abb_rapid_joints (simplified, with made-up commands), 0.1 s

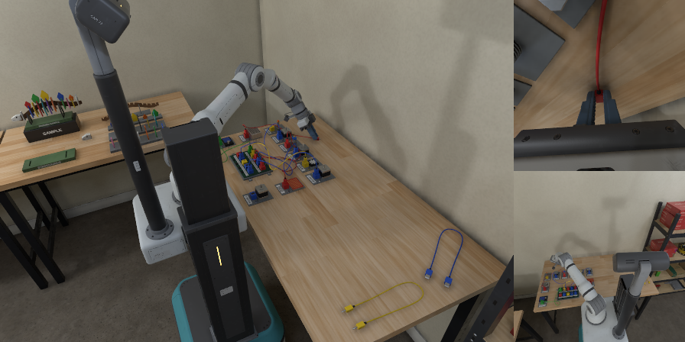R joints 59 64 67 139 -47 -79, 332 -668 18, -34 -37 -87, 74 -67 0, 12. Torso joints 497. Base. Camera -928 101 910, 76 -27 -60, -38 -92 -7
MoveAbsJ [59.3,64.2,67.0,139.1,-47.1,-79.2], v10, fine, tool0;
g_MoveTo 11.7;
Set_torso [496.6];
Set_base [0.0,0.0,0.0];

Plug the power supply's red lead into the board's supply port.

MoveAbsJ [59.4,63.2,67.4,139.8,-47.3,-79.4], v40, fine, tool0;
g_MoveTo 0.0;
Set_base [0.2,0.0,0.0];
